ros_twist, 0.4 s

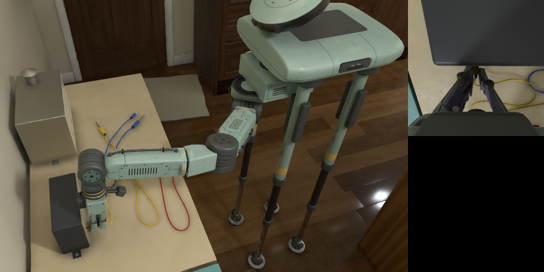R 835 249 923, 10 0 -99, -2 -100 0, 11. Base. Camera 780 910 1859, -28 -67 -69, -93 36 3

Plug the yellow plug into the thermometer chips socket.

twist: {linear: {x: 0.021, y: 0.000, z: 0.001}, angular: {x: 0.00, y: 0.00, z: 0.00}}
gripper: {position: 0.000}
cmd_vel: {linear: {x: 0.000, y: 0.000}, angular: {z: 0.000}}
